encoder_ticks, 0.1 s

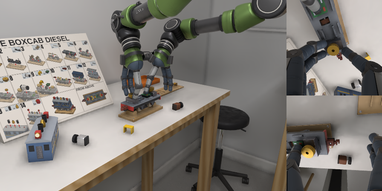R joints -3 16 62 49 -79 84, 554 -97 68, 1 14 -99, -2 -99 -14, 126, tips 0 -75 146, 12 74 146, -12 74 146. L joints -20 33 41 -4 -111 -8, 554 59 88, 4 -3 -100, -89 45 -5, 28, tips 0 23 146, 12 -23 147, -12 -22 147. Torso joints 843. Base. Camera 26 689 351, 58 -76 -31, -79 -61 2
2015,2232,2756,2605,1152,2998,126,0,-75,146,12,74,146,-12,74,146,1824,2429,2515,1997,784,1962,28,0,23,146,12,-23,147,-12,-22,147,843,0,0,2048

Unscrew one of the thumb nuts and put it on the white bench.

2007,2233,2748,2581,1164,3008,117,0,-60,150,12,74,147,-12,74,147,1786,2388,2586,1782,842,1588,29,0,23,146,12,-22,147,-12,-22,147,843,0,0,2048
